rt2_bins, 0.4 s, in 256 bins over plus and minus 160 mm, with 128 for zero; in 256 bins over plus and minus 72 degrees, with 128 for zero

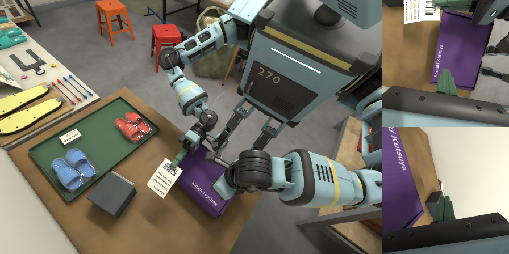R 582 -109 923, 97 8 -23, 23 4 97, 0. L 545 44 947, 0 -20 -98, -100 4 -1, 0. Base. Camera 776 39 1498, -50 -30 -81, -64 75 12

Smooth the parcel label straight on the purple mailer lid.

0 62 180 128 128 126 121 254 128 128 128 128 128 128 254 128 128 128
